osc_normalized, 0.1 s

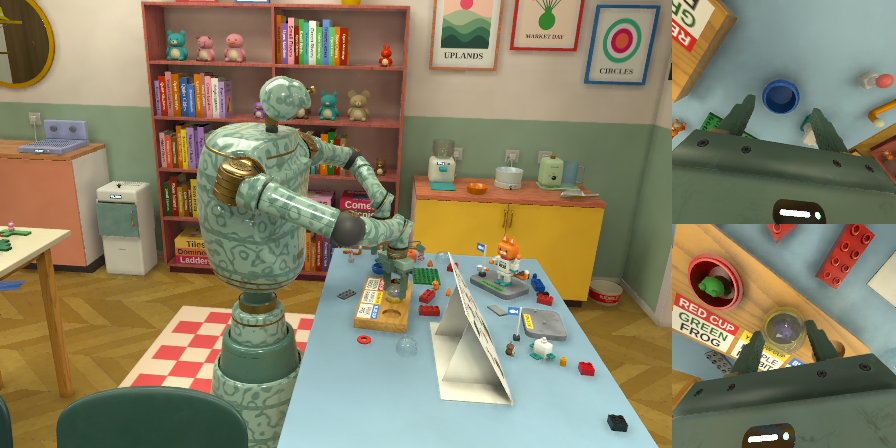R 447 55 842, 0 1 -100, 81 -59 0, 59. L 342 314 847, 0 1 -100, -63 78 1, 77. Base. Camera 684 -1468 1590, -26 91 -33, 96 28 2

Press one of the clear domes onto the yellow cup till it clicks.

[0.000, 0.000, 0.007, -0.004, 0.006, 0.000, 0.06, 0.000, 0.000, 0.000, 0.000, 0.000, 0.000, -0.40, 0.000, 0.000, 0.000]
